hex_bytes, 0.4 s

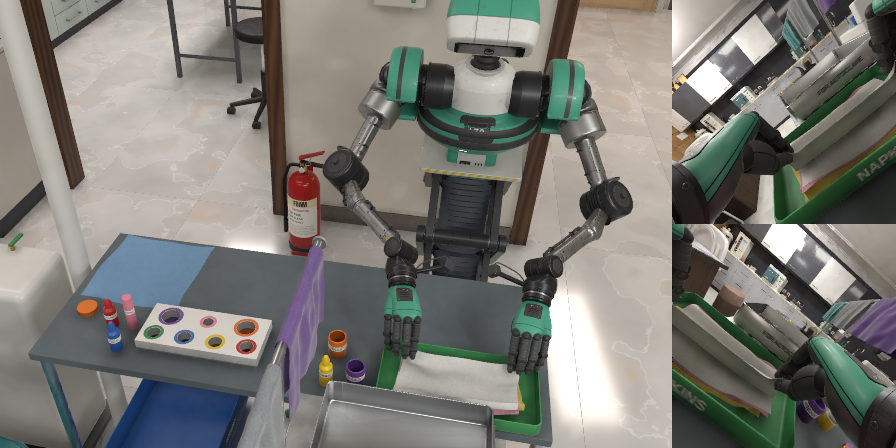R 163 1045 978, -1 88 -48, -2 -48 -88, 0, tips 13 37 126, 20 51 126, 4 49 126, -13 47 122, -28 48 109. L 374 1047 942, -16 88 -45, 32 48 82, 0, tips 15 -43 124, 21 -51 126, 4 -48 126, -12 -47 121, -28 -49 109. Base. Camera 1115, 0 59 81, 100 -1 0

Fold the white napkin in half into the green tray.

7FF75C8988687F87FDFFF8008008008008008008008008008008008008008008008198A589F7937F3808FFB800800800800800800800800800800800800800800800800800800
